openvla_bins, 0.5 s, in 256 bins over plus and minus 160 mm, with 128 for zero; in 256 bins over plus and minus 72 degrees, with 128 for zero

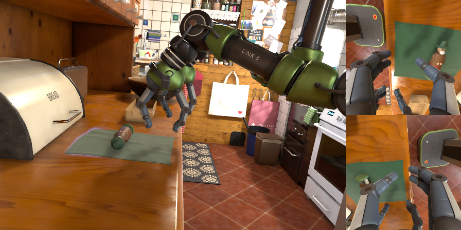R 11 -7 765, -7 97 24, 100 8 -5, 23, tips 0 -20 146, 12 19 147, -12 19 147. L -25 21 657, -7 97 25, -100 -8 4, 51, tips 0 35 145, 12 -34 147, -12 -34 147. Base. Camera 253, 9 -97 -23

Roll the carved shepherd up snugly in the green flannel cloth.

127 130 127 128 128 127 46 128 128 128 128 128 128 128 128 128 133 128 127 128 128 128 105 128 128 128 128 128 128 128 128 128 128 128 128
